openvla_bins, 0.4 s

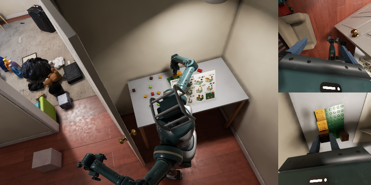R 375 -220 1911, 14 55 82, 33 76 -56, 30. L -227 465 1107, 14 55 82, 20 -83 52, 110. Base. Camera 1625, -14 -55 -82

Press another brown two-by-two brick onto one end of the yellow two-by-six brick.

128 129 130 128 128 128 0 128 128 128 128 128 128 255 128 128 128
